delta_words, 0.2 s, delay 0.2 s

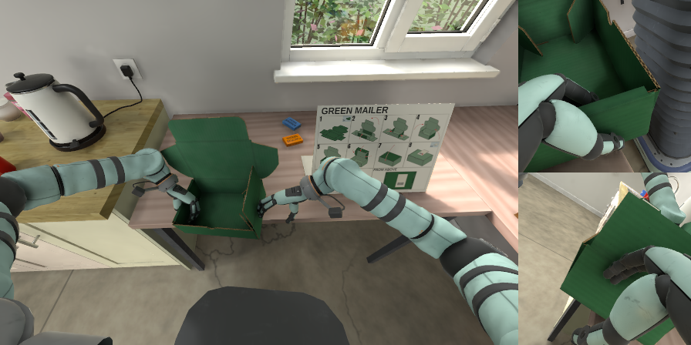R 46 489 233, -24 94 -25, -97 -21 14, 66, tips 12 5 104, 17 83 104, 4 85 105. L -230 562 263, -5 86 -52, -100 -5 2, 5, tips 11 -28 105, 18 -44 104, 4 -47 104. Base. Head 4 46. Camera 1406, 0 78 63, 100 1 0

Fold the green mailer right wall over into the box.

R right 17 up 19 near 8 tipnear 1 cw 1 tipright 3 open 3t500499500i501491501m499511497 L right 4 down 1 tipleft 1 open 4t500502500i500498500m500498500 B500500500
